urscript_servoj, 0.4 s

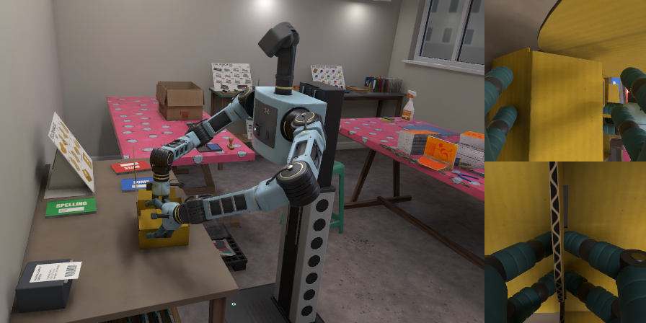R joints 45 26 -63 88 49 -90 -34, 479 -104 20, 4 0 -100, 8 100 0, 0, tips 18 -9 128, 19 4 128, -19 4 128, -19 -8 128. L joints 66 59 -98 99 -33 12 -100, 535 118 109, 47 -75 -47, -5 -55 84, 84, tips 19 51 132, 19 -49 133, -19 -51 133, -19 49 133. Torso joints 693. Base. Camera 703 1252 729, -36 -87 -34, -93 36 6
servoj([0.7937, 0.4458, -1.1009, 1.5370, 0.8466, -1.5768, -0.5857]) # right
rq_move(255) # right
set_thumb([0.018, -0.009, 0.128]) # right
set_index([0.019, 0.004, 0.128]) # right
set_middle([-0.019, 0.004, 0.128]) # right
set_ring([-0.019, -0.008, 0.128]) # right
servoj([1.1500, 1.0306, -1.7029, 1.7341, -0.5809, 0.2029, -1.7460]) # left
rq_move(64) # left
set_thumb([0.019, 0.051, 0.132]) # left
set_index([0.019, -0.049, 0.133]) # left
set_middle([-0.019, -0.051, 0.133]) # left
set_ring([-0.019, 0.049, 0.133]) # left
set_torso([0.693])
set_base([0.000, 0.000, 0.0000])

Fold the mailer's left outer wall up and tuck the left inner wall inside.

servoj([0.7927, 0.4461, -1.1012, 1.5371, 0.8448, -1.5738, -0.5850]) # right
set_thumb([0.018, 0.010, 0.118]) # right
set_index([0.020, -0.023, 0.108]) # right
set_middle([-0.018, -0.025, 0.104]) # right
set_ring([-0.018, 0.025, 0.102]) # right
servoj([1.1091, 1.0302, -1.6682, 1.7175, -0.5710, 0.2156, -1.7754]) # left
rq_move(83) # left
set_thumb([0.019, 0.046, 0.132]) # left
set_index([0.019, -0.044, 0.133]) # left
set_middle([-0.019, -0.045, 0.133]) # left
set_ring([-0.019, 0.044, 0.133]) # left
